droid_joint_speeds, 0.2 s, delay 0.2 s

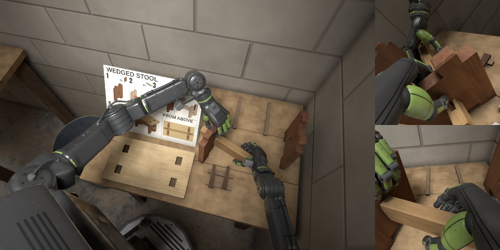R joints 63 39 -81 84 75 -27 48, 580 -67 118, -8 63 -77, 99 13 1, 54, tips 15 13 124, 21 81 125, 4 81 125, -12 82 122, -28 86 109. L joints 64 16 -48 52 89 -84 -65, 574 68 158, -6 -9 -99, 1 100 -9, 17, tips 20 -38 122, 23 -71 125, 4 -69 124, -12 -81 122, -27 -82 109. Torso joints 475. Base. Camera 203 -159 1036, 33 32 -89, 67 -74 -2

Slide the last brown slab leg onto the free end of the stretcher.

[0.04, 0.05, 0.02, 0.02, 0.11, -0.05, -0.08, 0.47, 0.000, 0.015, 0.000, 0.000, -0.009, 0.000, 0.000, -0.005, 0.000, 0.000, 0.000, 0.000, -0.001, -0.006, 0.000, 0.00, 0.00, 0.00, 0.00, 0.00, 0.00, 0.00, 0.97, 0.000, 0.000, 0.000, 0.000, 0.000, 0.000, 0.000, 0.000, 0.000, 0.000, 0.000, 0.000, 0.000, 0.000, 0.000, 0.000, 0.000, 0.000, 0.00]
